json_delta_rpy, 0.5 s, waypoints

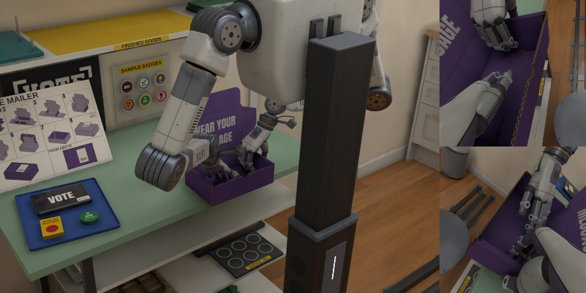R 289 -105 852, -1 -10 -99, 4 99 -10, 21, tips 16 29 123, 21 65 124, 4 66 123, -12 66 120, -28 68 109. L 246 74 832, -22 5 -98, -65 74 18, 29, tips 55 -104 74, 26 -143 96, 3 -153 102, -18 -145 98, -40 -123 85. Base. Camera -900 934 1766, 71 -53 -47, -59 -80 0

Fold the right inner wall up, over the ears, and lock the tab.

{"right": {"position": {"x": 1.4, "y": -4.6, "z": -4.2}, "rotation": {"roll": -1.7, "pitch": 0.0, "yaw": 0.0}, "grip": 0.05, "thumb": {"thumb_x": 1.9, "thumb_y": 31.5, "thumb_z": -13.5}, "index": {"index_x": -0.4, "index_y": -15.8, "index_z": -5.2}, "middle": {"middle_x": 0.9, "middle_y": -6.9, "middle_z": -2.3}, "ring": {"ring_x": 0.0, "ring_y": -3.7, "ring_z": 0.3}, "little": {"little_x": 0.1, "little_y": -1.7, "little_z": 0.0}}, "left": {"position": {"x": -6.4, "y": 5.7, "z": -11.0}, "rotation": {"roll": 3.4, "pitch": 4.0, "yaw": -0.3}, "grip": 0.15, "thumb": {"thumb_x": 0.0, "thumb_y": 0.1, "thumb_z": 0.1}, "index": {"index_x": -0.1, "index_y": 0.0, "index_z": 0.0}, "middle": {"middle_x": 1.0, "middle_y": 23.0, "middle_z": 19.0}, "ring": {"ring_x": -0.1, "ring_y": 0.1, "ring_z": 0.2}, "little": {"little_x": 0.2, "little_y": 0.6, "little_z": 0.3}}, "base": {"forward": 0.0, "left": -0.1, "turn_left": 0.0}}
